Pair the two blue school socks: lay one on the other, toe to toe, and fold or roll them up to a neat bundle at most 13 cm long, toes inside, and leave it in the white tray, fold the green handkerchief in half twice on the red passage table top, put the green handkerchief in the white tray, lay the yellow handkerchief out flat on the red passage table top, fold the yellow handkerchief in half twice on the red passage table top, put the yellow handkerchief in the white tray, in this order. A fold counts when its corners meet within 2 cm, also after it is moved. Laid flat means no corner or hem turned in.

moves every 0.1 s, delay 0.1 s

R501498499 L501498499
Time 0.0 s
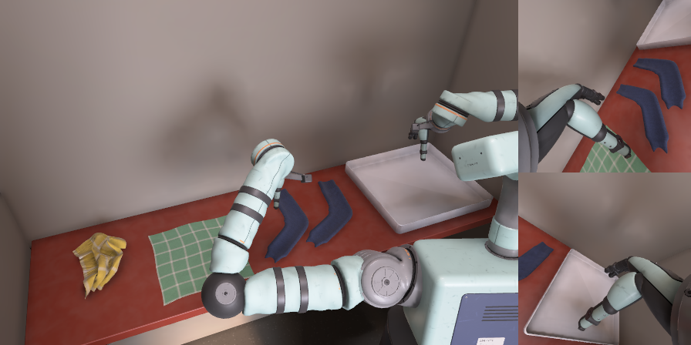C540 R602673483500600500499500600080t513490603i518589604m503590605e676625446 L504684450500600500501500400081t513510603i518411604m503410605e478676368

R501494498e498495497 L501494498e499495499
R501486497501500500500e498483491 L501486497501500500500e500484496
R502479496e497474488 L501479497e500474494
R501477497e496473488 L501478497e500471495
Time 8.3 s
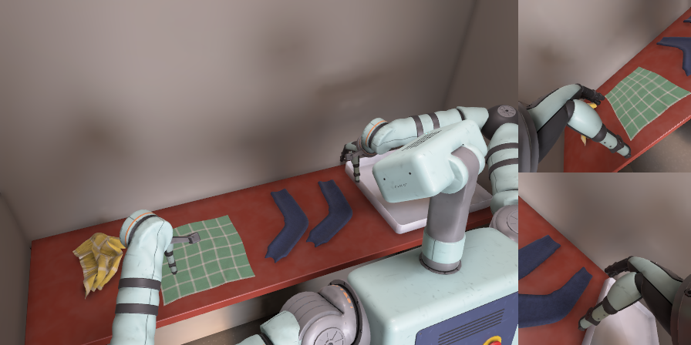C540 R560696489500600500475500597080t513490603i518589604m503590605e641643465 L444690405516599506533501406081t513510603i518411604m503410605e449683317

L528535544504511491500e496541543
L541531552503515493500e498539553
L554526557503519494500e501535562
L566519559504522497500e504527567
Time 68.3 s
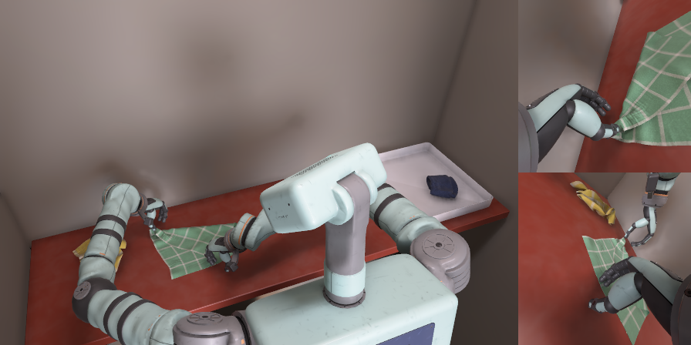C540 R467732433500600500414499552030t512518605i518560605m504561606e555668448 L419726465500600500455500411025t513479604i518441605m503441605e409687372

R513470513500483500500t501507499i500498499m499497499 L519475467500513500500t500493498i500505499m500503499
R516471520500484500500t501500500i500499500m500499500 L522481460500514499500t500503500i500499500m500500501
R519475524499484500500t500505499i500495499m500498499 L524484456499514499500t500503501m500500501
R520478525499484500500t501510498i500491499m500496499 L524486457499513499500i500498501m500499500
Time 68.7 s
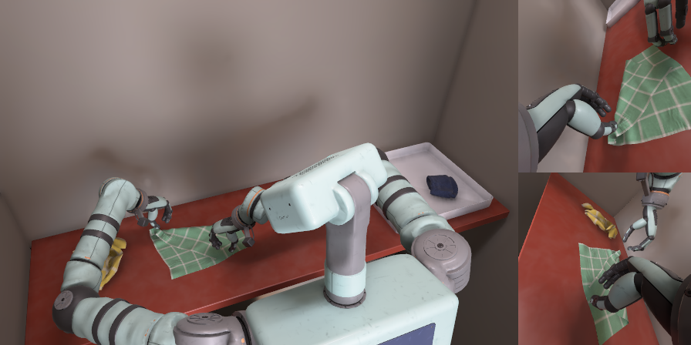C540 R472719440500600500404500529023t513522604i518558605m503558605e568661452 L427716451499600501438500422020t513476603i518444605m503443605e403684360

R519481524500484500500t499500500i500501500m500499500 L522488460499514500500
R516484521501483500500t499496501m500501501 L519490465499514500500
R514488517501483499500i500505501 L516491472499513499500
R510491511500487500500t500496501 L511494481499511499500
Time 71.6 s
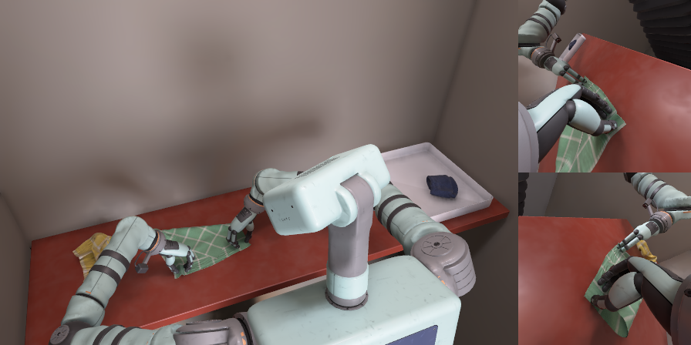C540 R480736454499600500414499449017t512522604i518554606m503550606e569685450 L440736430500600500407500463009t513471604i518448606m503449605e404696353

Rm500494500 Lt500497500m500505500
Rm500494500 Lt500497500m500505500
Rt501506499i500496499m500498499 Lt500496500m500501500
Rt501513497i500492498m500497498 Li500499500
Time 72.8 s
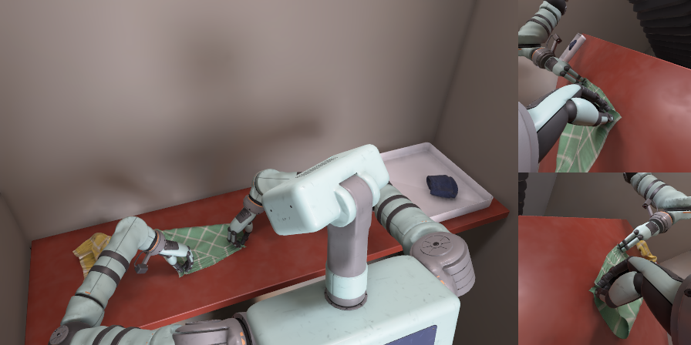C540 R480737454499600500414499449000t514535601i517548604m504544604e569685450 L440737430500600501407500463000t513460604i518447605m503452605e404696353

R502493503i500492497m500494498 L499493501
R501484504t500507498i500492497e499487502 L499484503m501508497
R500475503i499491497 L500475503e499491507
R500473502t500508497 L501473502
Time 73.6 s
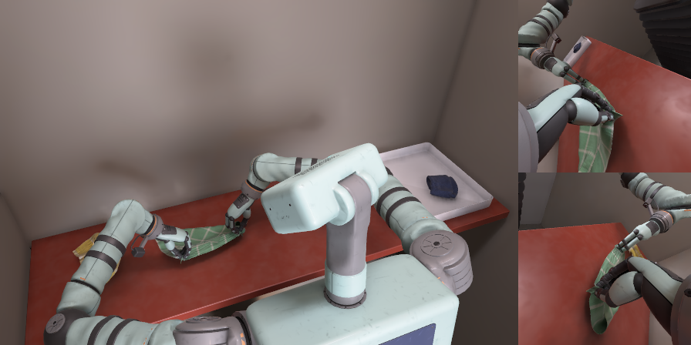C540 R479724456500600500414500449000t513535602i518546605m503542605e568676451 L440724433500600500407500463000t514459604i518447605m503453606e403690356

Rm501494498
hold
R502498500i499491496
R502493498500503500500t501510496 L501493499500498500500
R503484496500507500500m500494497 L502483499500496500500
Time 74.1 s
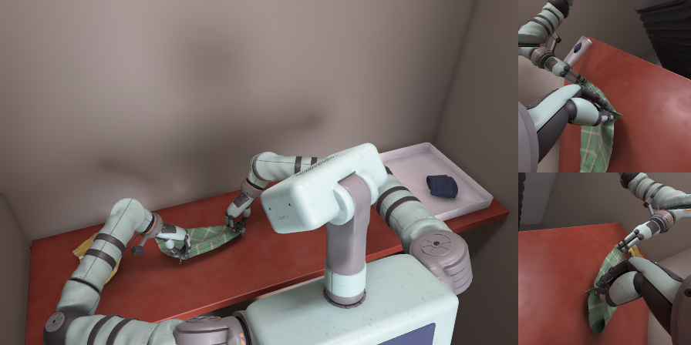C540 R479724456500600500414500450000t513535603i518546605m504542605e568676451 L440724433500600500407500462000t514459604i518447605m503453606e403689356

R504474493500509500500 L503473499500494500500
R504466491500510500500 L503465499500494500500
R504461490500510500500m501494497 L503460500500494500500
R504457491500510500500 L502457503500494500500
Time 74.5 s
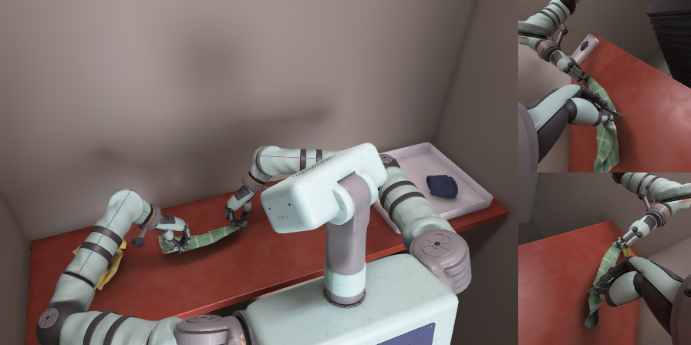C540 R480712453500600500407500462000t513535602i518546604m503541605e573666453 L440711433500600500411500455000t514459604i518447605m503453606e401681356

R502456497500510500500e504469499 L500457508500494500500
R499457504499510500500i499491497e500470497 L498458513500494500500
R496460513499509500500 L495461520500493500500
R493464522500509500500 L492465526500493500500
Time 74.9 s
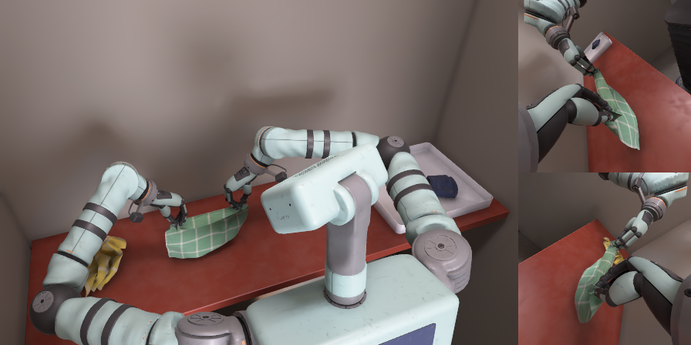C540 R479691455500600500402500478000t513535603i518545605m504540605e573653452 L439690439500600500416500445000t514459604i518447605m503453606e402671362

R490469528500510501500t501511496i499491496 L490470530500494500500
R488474532500510501500 L489475533500494500500
R489479531501509500500 L489478532501494501500
R491482528501509500500m500494497 L490481528501494501500
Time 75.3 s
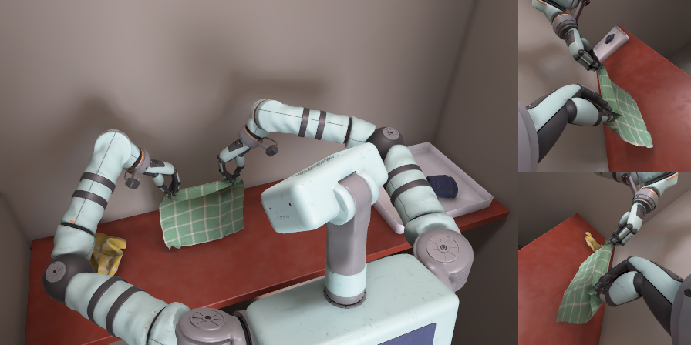C540 R474680467500600499400500491000t513535603i518545605m504540605e565647449 L434680452501600499421500438000t514459604i518447605m503454606e407664375

R493485522501506500500 L493485522
R495489515m501494497 L495489516
R498498507i498490496 L498498507
R502509499501498501500 L501510498501502501500
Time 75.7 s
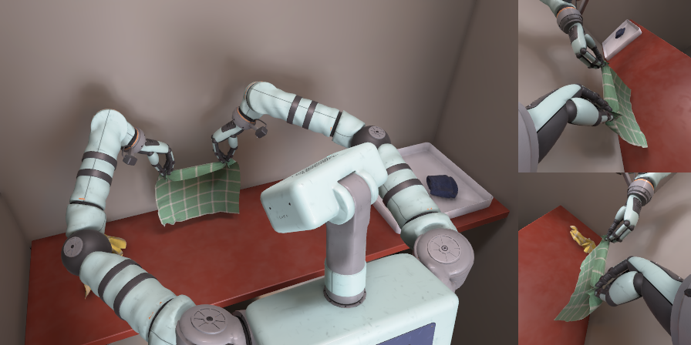C540 R471675476500600499400500498000t513535603i518545605m503540605e558646447 L431675461501600499424500435000t514459604i518447605m503454606e412661381

R505519491501497501500i499490496 L505519490501503501500
R507525484500497500500 L507524484500503500500
R509527478500496500500t502512495e515512507 L509527479500504500500
R511528474500496500500m500494497e519511506 L511528475500504500500
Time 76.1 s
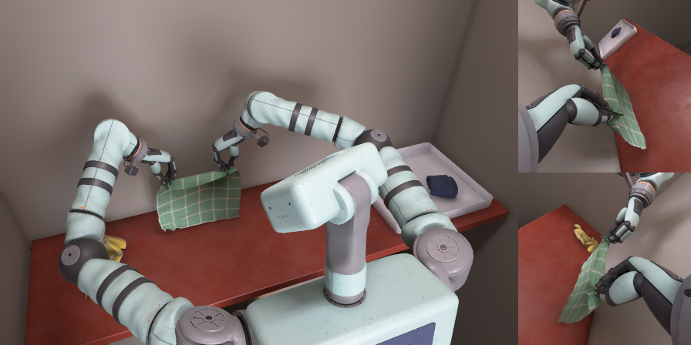C540 R472685471500600500400500494000t513535603i518545605m504540605e565651450 L433684456500600500421500439000t514459604i518447605m503454606e408668375

R513528472500496500500e518512506 L511527472500504500500
R513527472499496500500 L511527471500504500500
R512527472499497500500 L512527471499503500500
R512527472500497500500 L512528471499503499500
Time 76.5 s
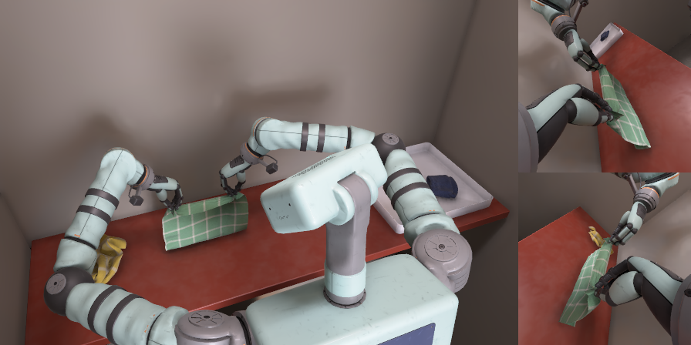C540 R477698459499600500401499488000t513535603i518545605m504540605e573656452 L437697444499600501418500443000t514459604i518447605m503454606e402676364

R512527471500496500500 L512528471500504499500
R512527472499496500500 L512527471499504500500
R512527472499496499500 L512527471499504500500
R512527472500496499500 L512527472500504500500
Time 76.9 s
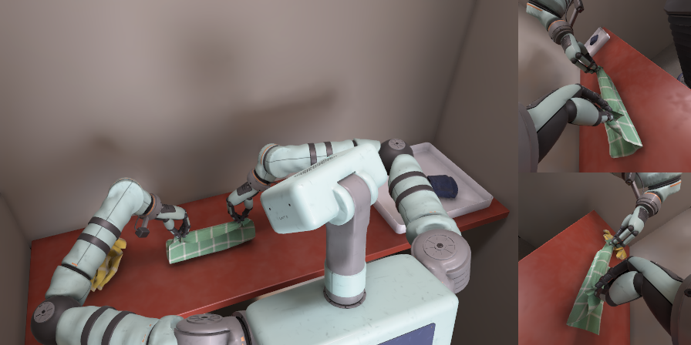C540 R483712445500600500402500482000t513535603i518545605m504540605e578661453 L443712430499600501414500449000t514459604i518447605m503454606e400682352

R512527472500496500500 L511527472500504500500
R512527472500497500500 L511527472499504500500
R512527471500497500500 L512527472499504500500
R512526471499496500500 L512526471500503500500
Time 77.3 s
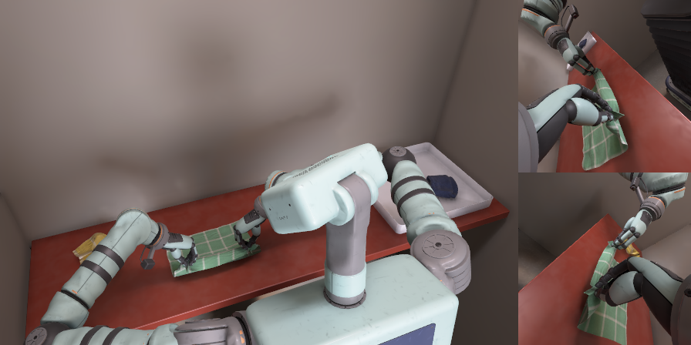C540 R487723434500600501403500477000t513535603i518545605m504540605e580668453 L447723419499600500412500453000t514459604i518447605m503454606e399687342

R511523474499497500500 L511523474500503499500e503513480
R510520478500498500500 L509519478e504513485
R507516485 L507516485499501500500
R503514493 L504514493
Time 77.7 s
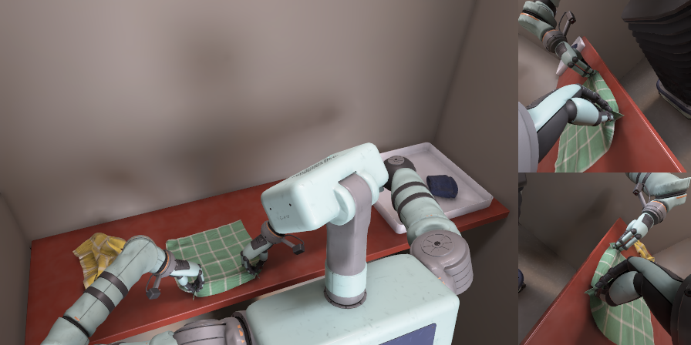C540 R491734424500600500404500473000t513535603i518545605m504540605e581675453 L451734408500600501410500456000t514459604i518447605m503454606e400692334

R501509498 L501509499
hold
hold
hold
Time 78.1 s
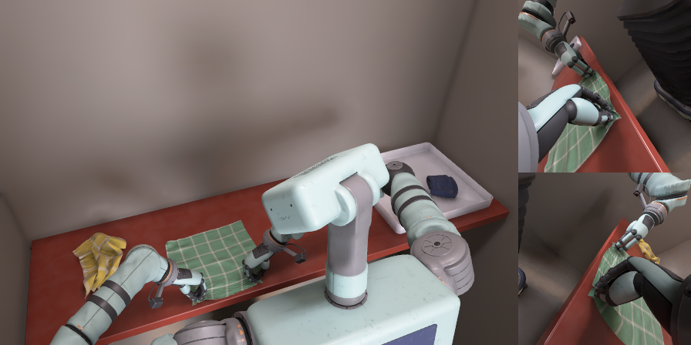C540 R491736423499600500404500473000t513535603i518544605m504539605e581676452 L451736408500600500410500457000t514459604i518447605m503454605e401693333

hold
R502503501t501511496 L499502499t500487494m501506497
R504503501t501507498i499495498m500499498 L498502499t500494497i499508498m501503498
R505503502t500498501i499502500m500507500 L497501499t499507500i499504499m501498499
R504502502t499496501i499503500m500508500 L496501498t499510501i499505500m500498500
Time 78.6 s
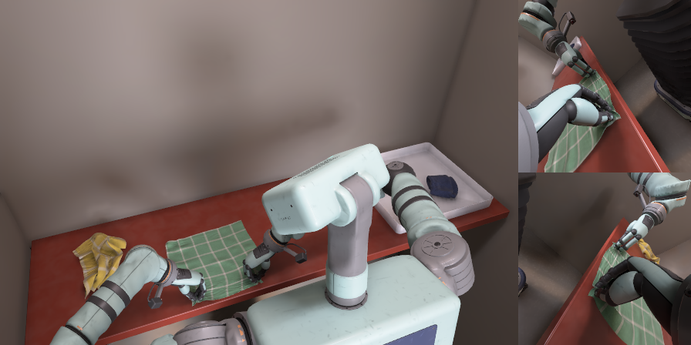C540 R492736423499600500404499473000t513535603i518546605m503542605e582676453 L451736407500600500410500457000t514460604i518448605m504453605e400693333

R504502502t499489501i500509500m500513500 L496501498t498516500i500498500m500492500
R504502502t499493501i500505500m500508500 L497501499t499512500i500500501m500496500
R504502502t500487501i500510500m500512500 L497501499t499515500i500494500m500492500
R504502502i500508501 L496501498i500496500m500497500
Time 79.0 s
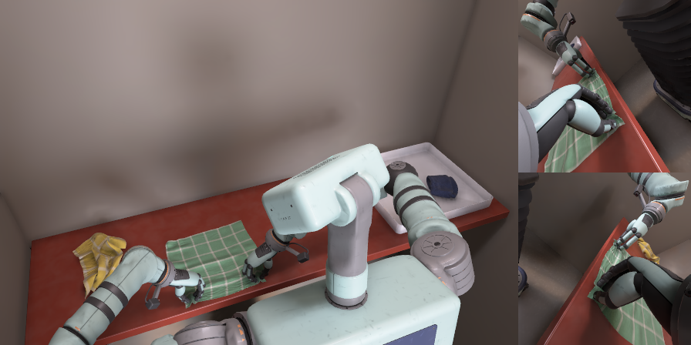C540 R493737423499600500404499473010t512529603i518552604m504553605e583676453 L450736407500600500410500457015t512475604i518448606m504447605e400692332

R504502502t500483501i500513501m500512500 L496502498t500508500i500491499m500494500
R504502502 L497501499t500501500m500497500
R504502502t500483500i500513500 L497501499t501505500i500490500m500493500
R504502501t500484500i500512500m500500501 L497501499t501505501i500491501m500493501
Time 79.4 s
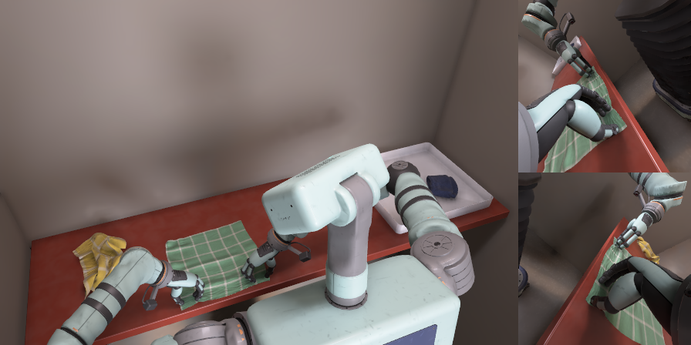C540 R494737424500600500404500473030t513519603i518560605m504564604e584676453 L448737406500600500410500457026t512479604i518440604m504442605e400692331

R504502501t500483500i499514500m500501501 L497501499t501510501i500490501m500490501
R504501502t500490500 L497500499t500510501i499491501m500491501
R503498501t500500501 L498497499t500507500i499492500m500492500
R502494501500501499500t500508501i500501501 L500493500500499501500t500501500m500495500
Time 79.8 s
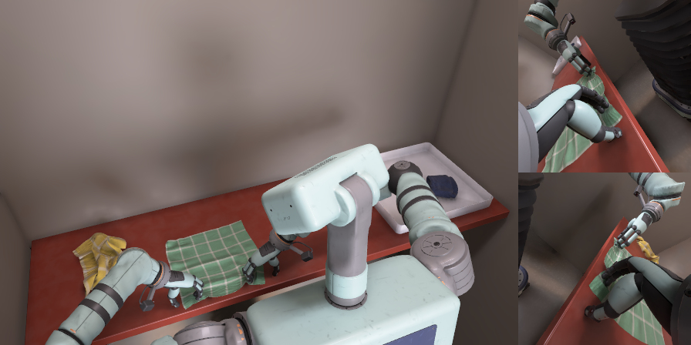C540 R495736424499600500404499473052t513504604i517573605m504565605e586676453 L447736406500600500410500457045t513489604i517431605m504432605e400691330

R502488501500506500500t500509501i501494501 L501488500500493501500t500498500i500501500m499500500
R501485500500513500500t500507500i501492501 L501485500500487500500t500497500i501505500m500504500
R501483499500516500500i501493500 L501483500500484500500i501506500
R500482501500517500500t500501500i500499500m500497500 L500482501500483500500t500497500i500502500m500502500
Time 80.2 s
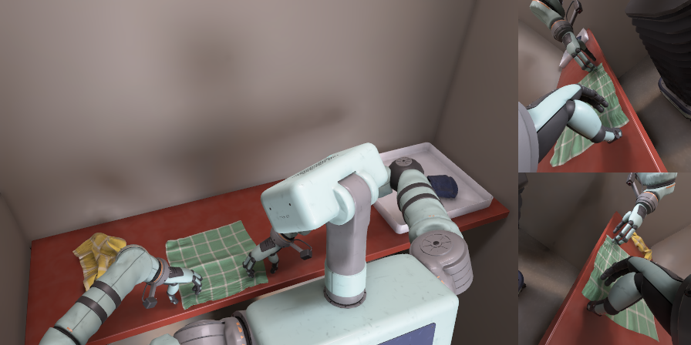C540 R496731425500600500401500489040t513513605i518567606m504565605e586673453 L447731406500600500419500442041t513487604i518433605m503434605e399686328

R499481504500518500500t500504500i500496500m500495500 L499481504500483500500t500496500i500505500m500505500
R499480507500518500500t500504500i500495500m500495500 L498480507500483500500t500496500i500505500
R498480509500517500500t500505500i500494500m500495500 L497479509500482500500t500496500m500505500
R497479512500517500500t500504500i500494500 L497479511501482500500t500496500i500505500m500505500
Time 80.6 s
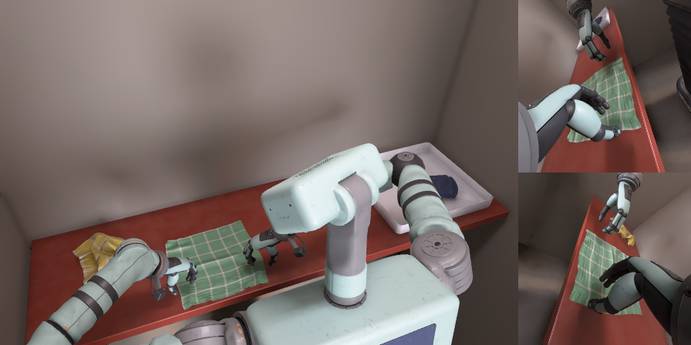C540 R494722429500600500402500520030t513517605i518561606m504559605e585668453 L445721410500600500440500420031t513482604i518439605m503439605e397678327

R497480514500517500500t500502500i500498500m500499500 L495480514501483500500t500499500i500502500m500501500
R496482516500518500500t500505499i500496499m500498499 L494481516500483500500t500496500i500503500m500501500
R495483517500518500500t500502500i500498500m500499500 L494482517500483500500t499499500m500502500
R495483517501517500500t500504499i500496499m500498499 L494483517500483500500t500497500i500502500m500502500
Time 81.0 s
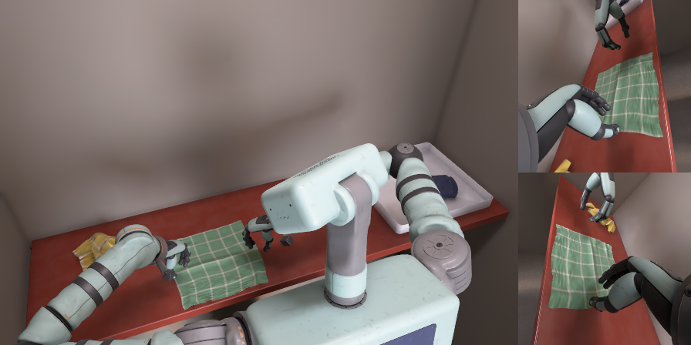C540 R492715435500600500410500543024t513521604i518557605m504557605e582661453 L442714417500600500460500408026t513479604i518442605m503441605e397675332

R495483517501517500500t501509498i500493498m500497499 L494484517501482500500t500491498i500506499m500504499
R495484516500517500500t499500500i500501500m500501500 L494485516501482500500t500499500i500501500m500501500
R496486515500517500500t500498501 L494485514500483500500t500502500i500499500
R497487514500517500500m500502501 L495486513500483500500m500499501
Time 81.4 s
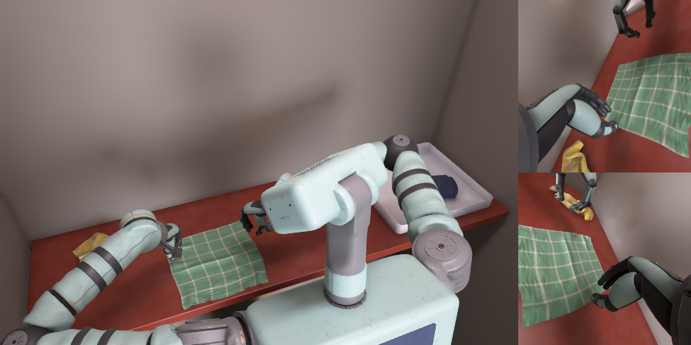C540 R489708443500600500424500565020t513523604i518556605m504557605e578654452 L439708424500600500486500401020t513477604i518444605m503443605e397673339

R497488512500517500500 L496488512500482501500
R497489510501518500500t500499500 L497489511501483501500
R498490509501518500500 L498490509501483500500
R499491507501516501500 L498491507500484500500
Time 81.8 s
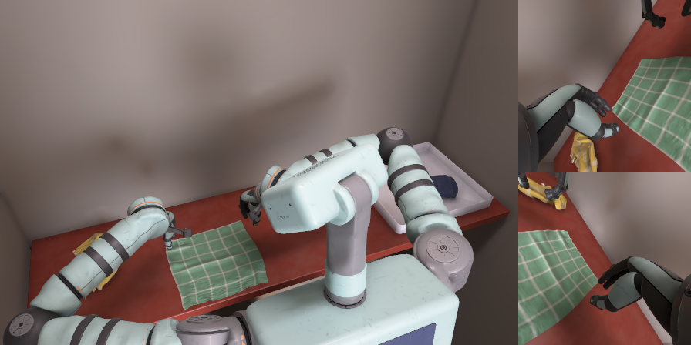C540 R488703448500600500447500585024t513521604i518558605m504558605e572648451 L437703430500600500516500401024t513479604i518442605m503442606e397671346

R500494504500509501500 L499494504500490500500
R501498501500503500500
hold
hold
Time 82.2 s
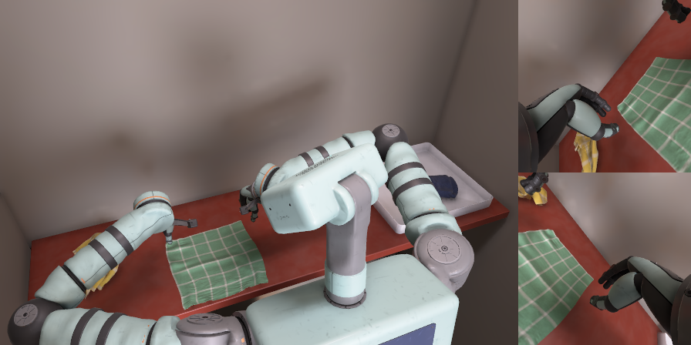C540 R487703449500600500452500588024t513521604i518558605m504558605e570646450 L436703430500600500522500402024t513479604i518442605m503442606e398670348

hold
hold
R502511499500502500500 L503511499500498500500
R502524499500504500500 L505524499500496500500
R502533499500504500500 L505533499500495500500
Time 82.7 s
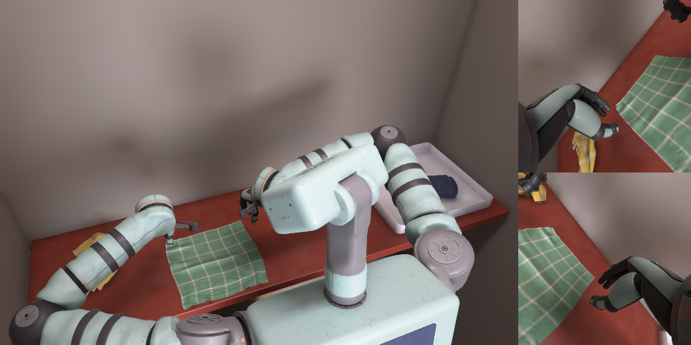C540 R488708449500600500455500589024t513521604i518558605m504558605e569649450 L437708430500600500525500403024t513479604i518442605m503442606e398673348

R502539498500504500500 L505538499500495500500
R503541498500504500500 L506541499500495500500e506531504
R503540499500504500500 L506541498500495501500
R502535499500504501500 L504535498500495501500
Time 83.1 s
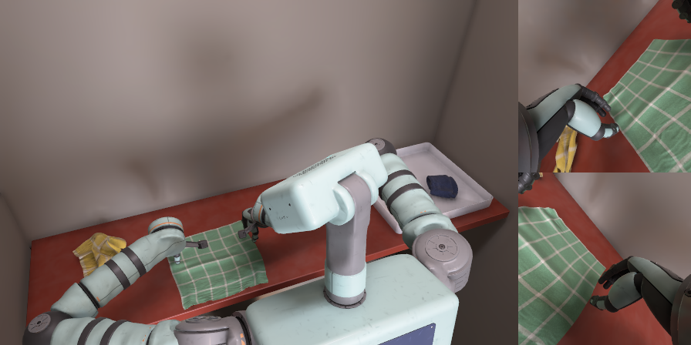C540 R488727449500600500461500592024t513521604i518558605m504558605e565660451 L439727430500600500532500405024t513479604i518442605m503443606e400685349

R502529499500504501500 L503528499500496500500
R501520499 L502520499
R501513499 L501514499501499500500
R501506499 L501506499
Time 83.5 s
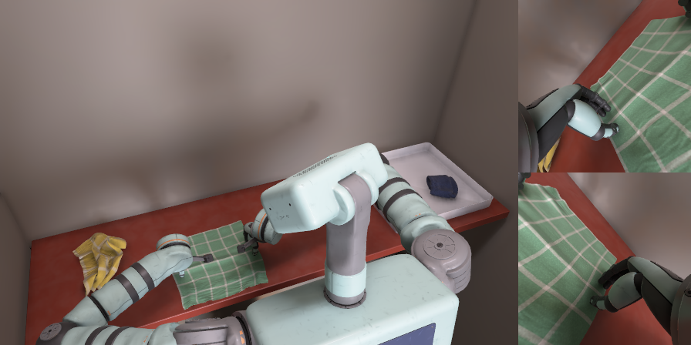C540 R488736449499600500464500593023t513521604i518557605m504557605e563667451 L439737430500600501536501407024t513479604i518442605m503443605e402692349

Lm500499500
L500503500499500500500
hold
hold
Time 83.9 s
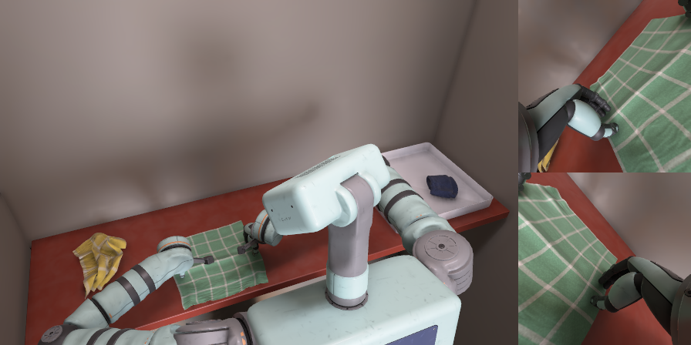C540 R488736449499600500464500593023t513522604i518558605m504557605e563668451 L439737430500600500536500407023t513478604i518443605m503443605e402692349

Rt500501500i500498500m500498500 Lt500500501i500501501m500502501
Rt500504500i500496500m500496500 Lt500497501i500503501m500504501
Li500504500
Ri500496500m500496500 Lt500495500i500506500m500505500
Rt500504500i500496500m500496500 L500504500t500494500i500506500m500506500
Rt500504500i500496500m500496500 Lt500496500i500505500
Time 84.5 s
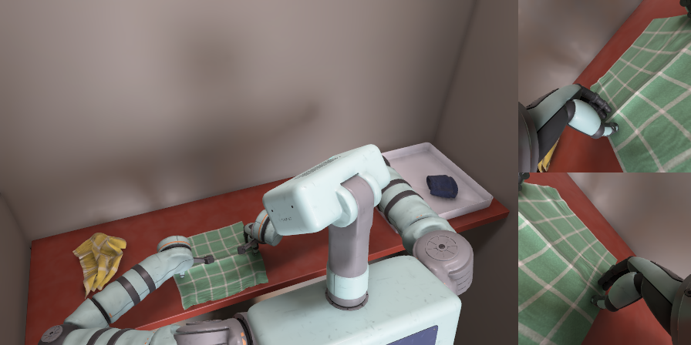C540 R488736448499600500464500593017t513523604i518554605m504553605e563668451 L440736430500600500536500407017t512477605i518447606m503448605e402692349

Rt500504500i500496500m500496500 Lt501499500i500506500m500505500
Rt500505500i500495500m500496500 Li500506500m500506500
Rt500501500i500495500m500496500 Li500506500m500506500
Ri500495500m500496500 L500504500i500507499m500506500
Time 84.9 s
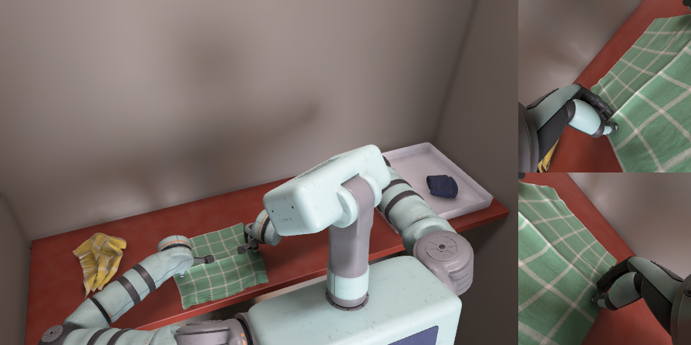C540 R488736448499600500464500593012t512524605i518549605m504548605e563668451 L440736430500600500536500407010t512477605i518454606m503455606e402692349

Ri500495500m500496500 Li500507499m500506500
Rt500501500i500495500m500496500 Lt501495499i500502499m500501499
Ri500495499m500495500 Lt501489498i499505498m500501499
Ri500494499m500495500 Lt502483495i499507497m500503498
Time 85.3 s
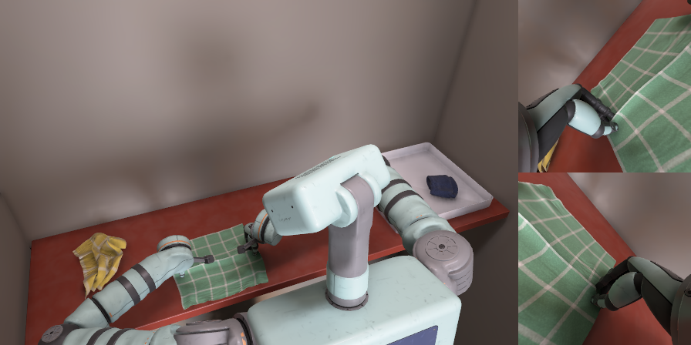C540 R488736448499600500464500593008t513523605i518544606m504543605e563668451 L440736430500600500536500407003t512476605i517461604m503460605e402692349

Rm500495500 Lt502481494i499507497m501505498
Rt500507499i500499500m500500499 Lt502482494i499507496
Rt501513497i499496498m500499499 Li500508496
Rt502519494i499492496m500497498
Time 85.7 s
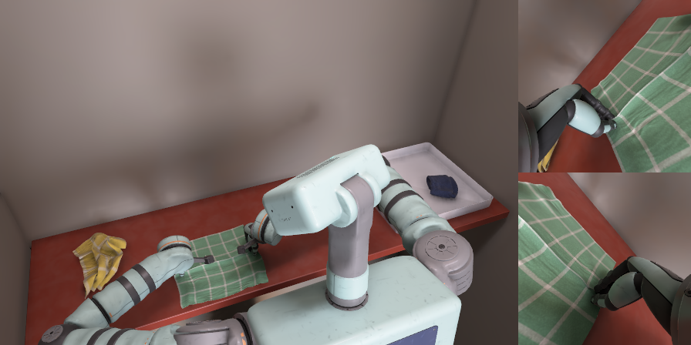C540 R488736448499600499464500593002t512524605i518540605m504539604e563668451 L440737430500600500536500407000t511472604i515461604m504462604e402692349

R501503501t502518494i499491496 L500502500
R501497501 L500496500
R501489501i498493497e499490500 L499488500
R501480500501500500500t502519494i496493496m501494497 L500479500
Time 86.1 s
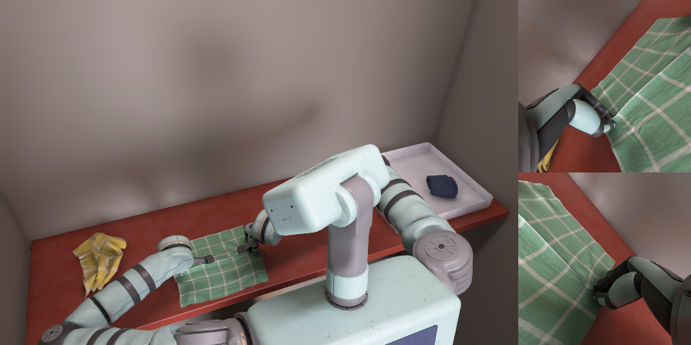C540 R488736449500600499464501593000t513527604i520537604m503540605e564666451 L439736430500600499536499407000t511471604i515461604m504461604e401691349

R502473498 L502473498
R502474498i497492496 L502474498
R502479499i498490495 L502478499
R501488499 L501487500
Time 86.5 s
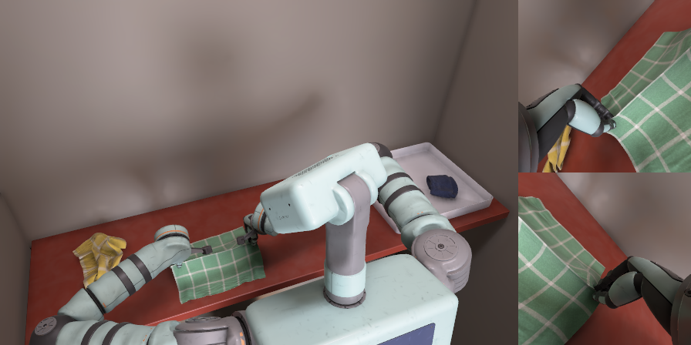C540 R488726449500600500464500593000t513528605i519538604m504540605e565658451 L439726430500600500536500407000t511471604i515461604m504461604e400685350

Rt501518494i496491496m500493497
hold
hold
Rt501519493m501493496
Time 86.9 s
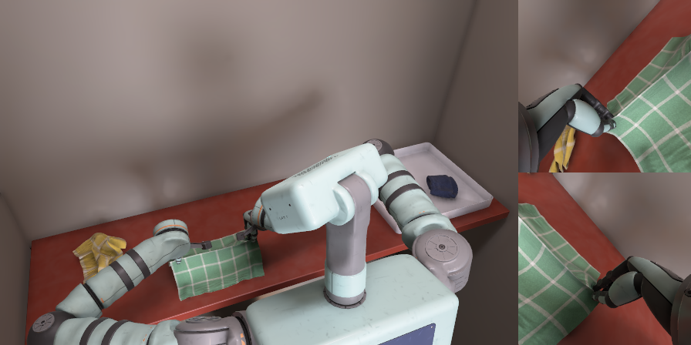C540 R488724449500600500464500593000t514528605i520536604m502539605e564658451 L439724430500600500536500407000t511471604i515461604m505461604e400684350

hold
Rm502495498
R501499500
hold
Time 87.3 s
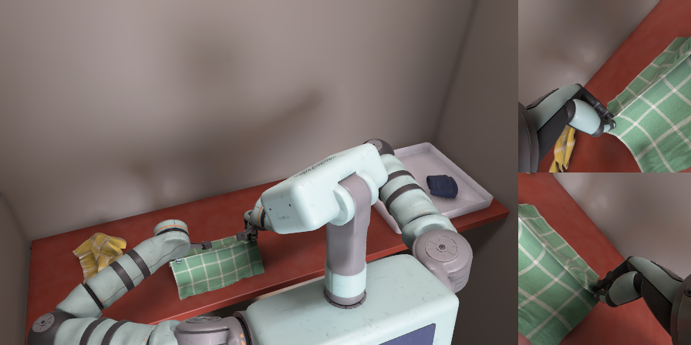C540 R488724449500600500464500593000t512531604i520536604m504538605e565658451 L439724430500600500536500407000t511471604i515461604m504461604e400684350

hold
hold
hold
hold
R501489499 L502490499
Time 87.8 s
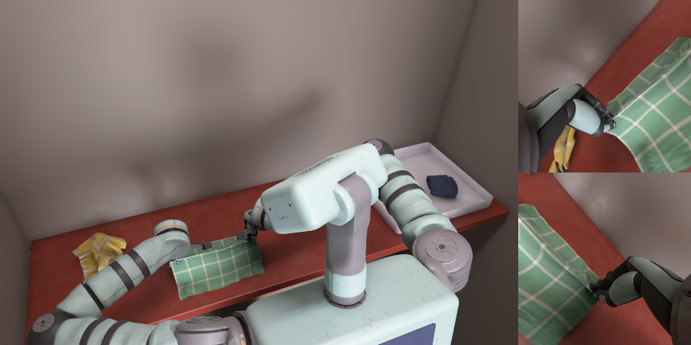C540 R488724449500600500464500593000t513531604i520536604m506538605e564658451 L439724430500600500536500407000t511471604i515461604m505461604e400684350

R502479498 L502480498
R503474493 L502473494
R503472488 L503471489
R504473481 L504474482
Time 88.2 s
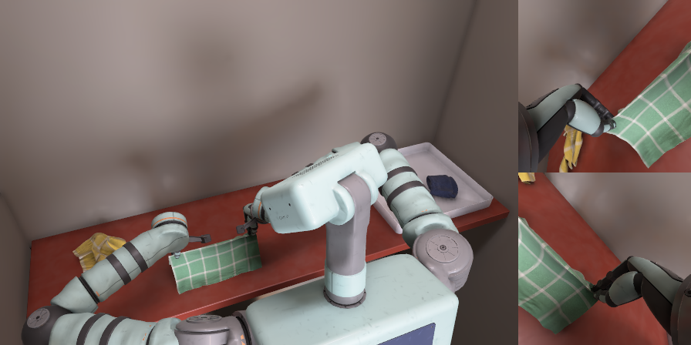C540 R489714446500600500464499593000t513531604i520536604m506538605e565650450 L440714427500600500536500407000t511471604i515461604m504461604e398677350

R505478476 L504478477500501500500
R505484475500501500500 L505483476
R505489477 L505489477
R504493482 L504492482
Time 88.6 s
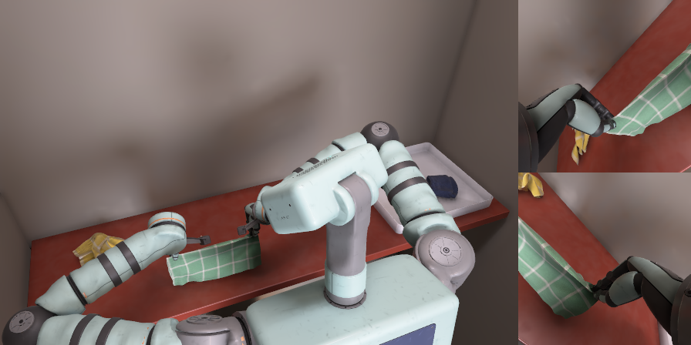C540 R490707436499600501465499593000t513531604i520536604m506538605e563642447 L441707417500600501536501407000t511471604i515461604m504461604e397669342

R503496489 L502495490
R499501502 L499501502
R495507514 L495507514
R493512522 L492511523
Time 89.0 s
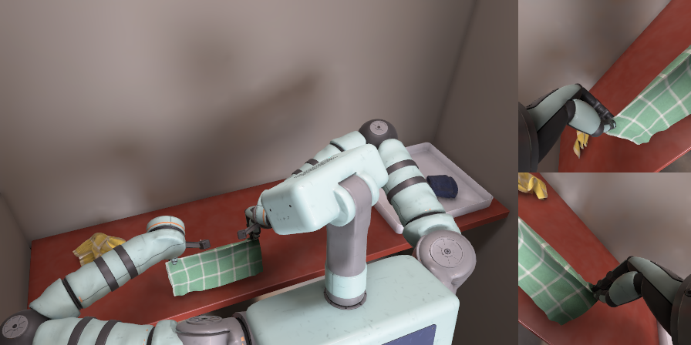C540 R490707436500600500465500593000t513531604i520536604m506538605e562642447 L440707418500600500535500407000t511471604i515461604m505461604e397669342

R492514526 L491514527
R491516528500500500500 L491516527
R491517527 L491516526
R491518526 L491518526
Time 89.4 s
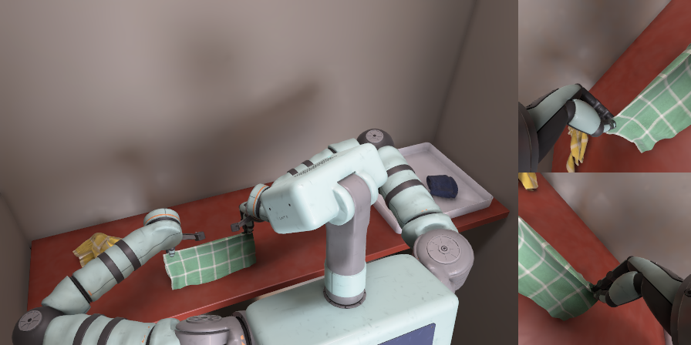C540 R485715448501600499465501594000t513531604i520536604m506538606e562652449 L436715430500600499535499407000t511471604i515461604m505461604e398678349

R491519526 L491519526
R491520526 L491520526
R492520525 L492521525
R492521524 L492522524
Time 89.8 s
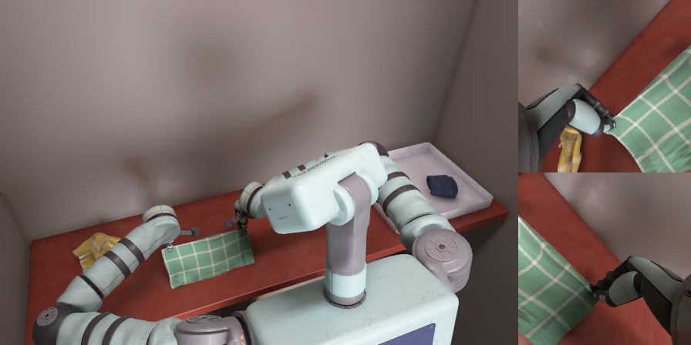C540 R481725460501600499465501594000t513531604i520536604m506538606e561661450 L431725442500600499535499406000t511471604i515461604m505461604e402686356

R492522524 L492521523
R492519523 L492518523
R492514522 L492515523
R494509519 L493510520
